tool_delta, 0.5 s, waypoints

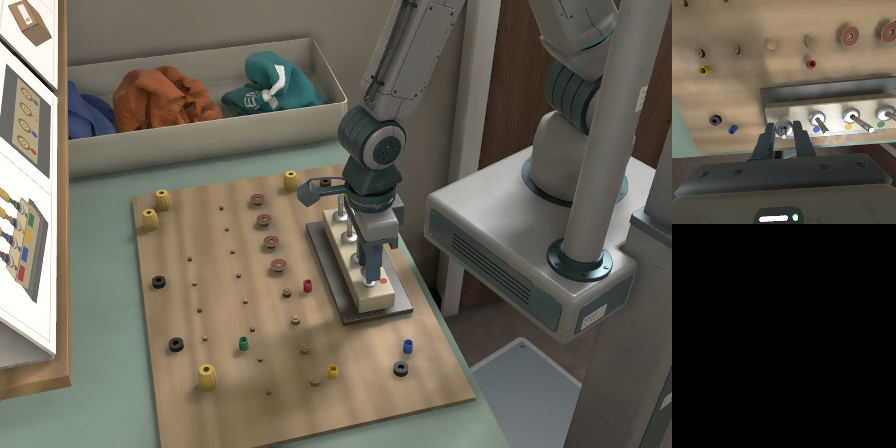R 49 779 863, 1 100 0, -26 0 97, 26. Base. Camera 867, 0 63 78, 100 0 0

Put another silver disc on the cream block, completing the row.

R501500523500500500494 B500500500
